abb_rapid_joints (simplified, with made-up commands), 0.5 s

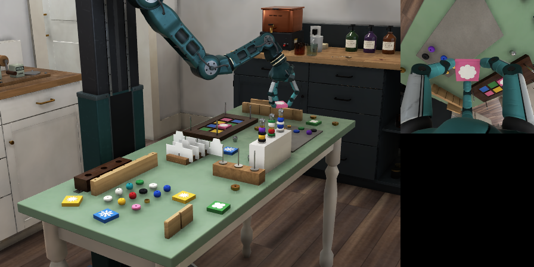R joints -66 34 78 -24 -81 -139, 338 472 152, -5 3 -100, -92 -39 3, 55, tips 0 -35 152, 32 18 152, -30 17 152. Torso joints 768. Base. Camera 1330 -1225 644, -61 74 -30, 77 63 -2
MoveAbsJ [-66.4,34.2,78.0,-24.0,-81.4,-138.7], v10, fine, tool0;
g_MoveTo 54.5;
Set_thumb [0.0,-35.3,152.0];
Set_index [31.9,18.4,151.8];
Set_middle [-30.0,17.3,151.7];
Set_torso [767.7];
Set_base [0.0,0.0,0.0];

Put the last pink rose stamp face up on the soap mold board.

MoveAbsJ [-83.1,32.9,71.9,-21.7,-72.9,-140.2], v400, fine, tool0;
g_MoveTo 39.8;
Set_thumb [0.0,-27.5,149.8];
Set_index [22.1,10.0,148.1];
Set_middle [-22.9,13.3,149.7];
Set_base [-0.1,0.0,0.0];
